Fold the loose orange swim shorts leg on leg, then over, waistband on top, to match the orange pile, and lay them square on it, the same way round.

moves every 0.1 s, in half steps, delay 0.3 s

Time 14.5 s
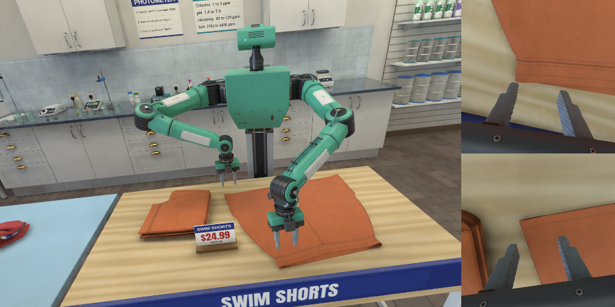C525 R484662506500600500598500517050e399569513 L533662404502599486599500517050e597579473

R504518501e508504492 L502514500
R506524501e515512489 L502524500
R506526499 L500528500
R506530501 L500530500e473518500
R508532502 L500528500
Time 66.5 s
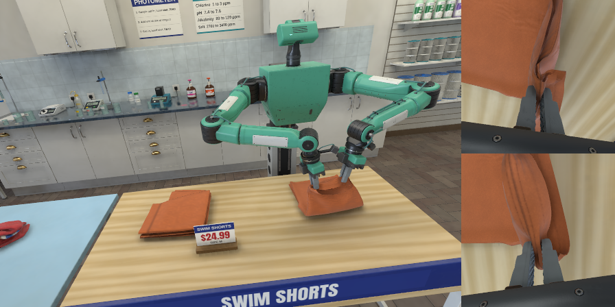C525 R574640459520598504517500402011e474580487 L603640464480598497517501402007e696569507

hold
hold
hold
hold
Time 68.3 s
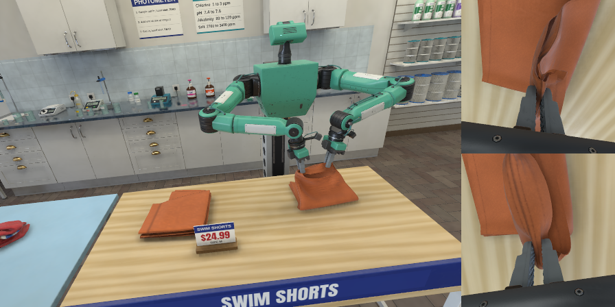C525 R568640487520598504517501401011e469580515 L597639493479598498517501402007e691569536

hold
L500500498
hold
hold
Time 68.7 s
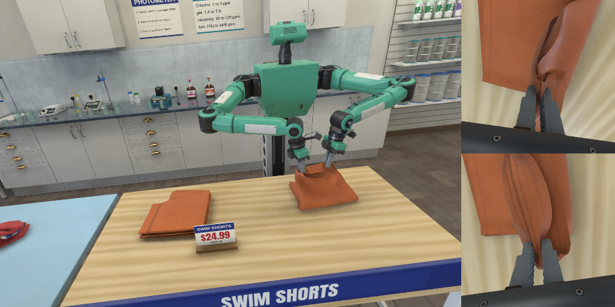C525 R568639488520598504517500401011e469580515 L597639494480598497517501401007e691569536

hold
hold
hold
hold
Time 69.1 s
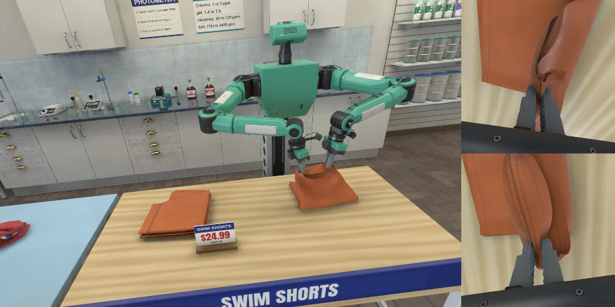C525 R568640488520598504517501401011e469580515 L597639493480598497517501401007e691569536

R499506512498500500500 L499506512498500500500
R497512524496500499500 L497512524496500499500
R494518534496500499500 L495518532496500499500
R494520536496500499500 L494520536496500499500
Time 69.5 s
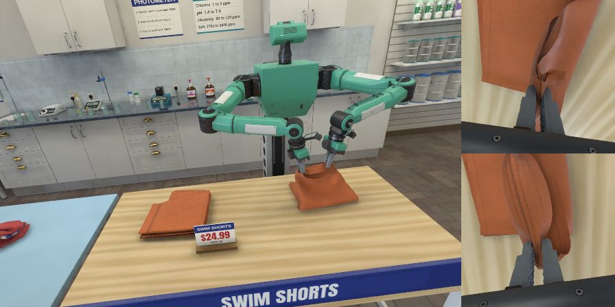C525 R568640488520598504517501401011e469580515 L597639493480598497517501401007e691569536

R495526538494500499500 L495526538494500499500
R495530540494500499500 L495528540494500501500
R495532542494500499500 L492530543494500501500
R494534544494500501500 L492532545492500498500
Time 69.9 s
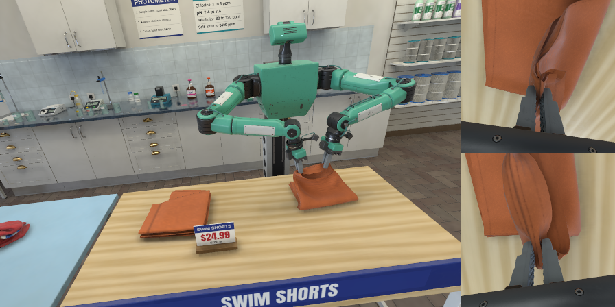C525 R567644494521598502517498401011e466582517 L596643499480598495517498401007e692571536

R494536544492500500500 L492536545492500498500e494516499
R492538543492500498500 L493536541492500498500
R492538543492500498500 L495538542494500499500
R493538541492498498500 L495538542494500499500
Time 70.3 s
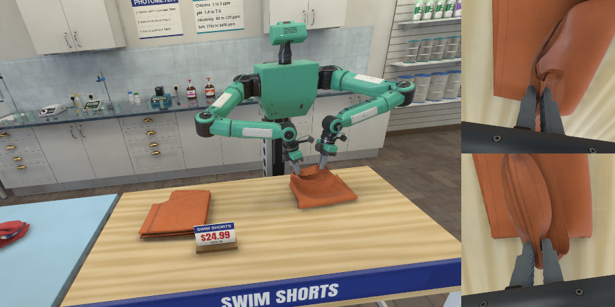C525 R566651502521598497517493402011e463586519 L595650507481598490517493402007e693574537

R495540540494498499500 L495540540492500498500
R495540538494500499500 L493540539492500500500
R494538536492500500500 L494538536494500501500
R494536534494500501500 L497536532494500499500
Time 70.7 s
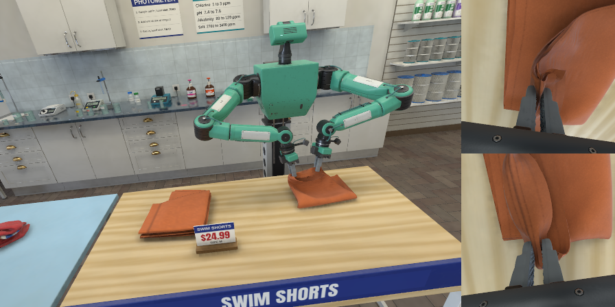C525 R565659510523597491517487402011e461591523 L593658516482597485517488402007e692579538

R495534530494500499500e498520510 L497532530494500499500
R496532526494500499500e498516508 L496530528494500499500
R497528524 L497528524
R498524518496500499500 L498522518496500499500
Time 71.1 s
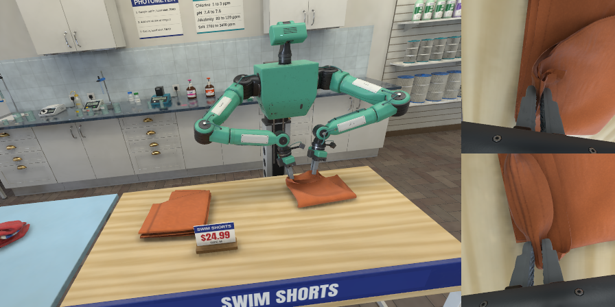C525 R563667518523596487517483403011e460597526 L592667523482596480517483403007e691587539

R500514510 L500512510
L499504506
hold
R500498502
